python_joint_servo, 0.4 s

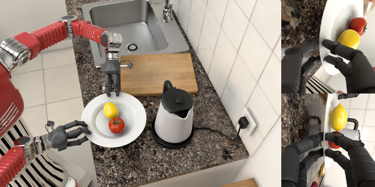R joints 107 16 -121 126 -16 -49 115, 447 161 84, 51 83 -22, 7 21 97, 0, tips 19 -11 144, 18 0 142, -18 -1 143, -18 -13 145. L joints -13 70 31 118 -69 69 -45, 441 358 86, 42 -66 -62, 27 -56 78, 0, tips 18 -3 142, 18 -13 146, -18 -11 145, -18 2 143. Torso joints 384. Camera 933 -245 1107, -31 52 -80, 86 50 0
right.servo_j([1.871, 0.283, -2.111, 2.195, -0.275, -0.847, 2.009])
right.gripper.move(0.000)
right.move_thumb(0.019, -0.011, 0.144)
right.move_index(0.018, 0.000, 0.142)
right.move_middle(-0.018, -0.001, 0.143)
right.move_ring(-0.018, -0.013, 0.145)
left.servo_j([-0.227, 1.219, 0.548, 2.064, -1.207, 1.196, -0.780])
left.gripper.move(0.000)
left.move_thumb(0.018, -0.003, 0.142)
left.move_index(0.018, -0.013, 0.146)
left.move_middle(-0.018, -0.011, 0.145)
left.move_ring(-0.018, 0.002, 0.143)
torso.move(0.384)

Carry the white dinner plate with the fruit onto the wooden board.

right.servo_j([1.876, 0.141, -2.069, 2.077, -0.271, -0.745, 2.030])
right.move_thumb(0.019, 0.010, 0.132)
right.move_index(0.018, -0.027, 0.123)
right.move_middle(-0.018, -0.026, 0.124)
right.move_ring(-0.018, 0.023, 0.123)
left.servo_j([-0.361, 1.017, 0.873, 2.093, -1.281, 1.408, -0.768])
left.move_thumb(0.018, -0.008, 0.141)
left.move_index(0.018, 0.025, 0.116)
left.move_middle(-0.018, 0.023, 0.119)
left.move_ring(-0.018, -0.028, 0.122)
torso.move(0.383)
